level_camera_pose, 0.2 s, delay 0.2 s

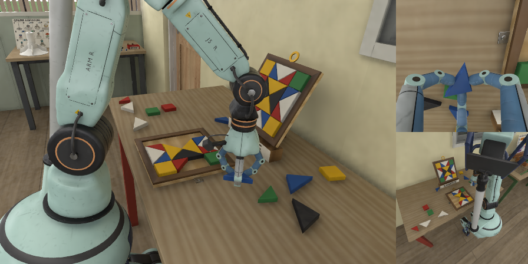R 116 445 588, 1 100 -1, 19 1 98, 28, tips 0 -22 131, 19 11 131, -19 11 132. Base. Camera 1323, 1 47 88, 100 -2 0
R529611397501600499519501598028t500500500i500500500m500500500 B500500500

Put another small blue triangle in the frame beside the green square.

R514612422500600500531500595013t500504499i494495497m506495496
